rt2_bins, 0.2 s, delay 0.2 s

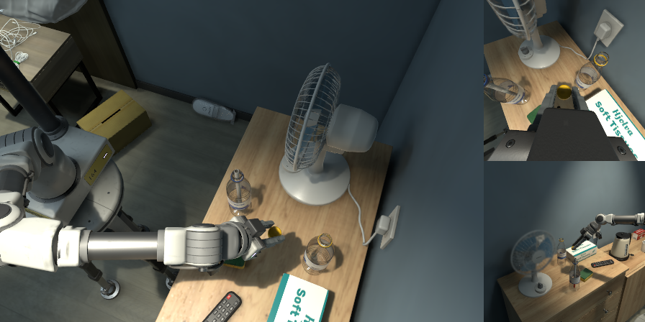R 650 40 199, 37 53 -76, 82 -57 0, 30. Camera 721 -240 1032, -22 44 -87, 93 37 -4

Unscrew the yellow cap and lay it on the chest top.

0 128 128 89 128 128 128 188
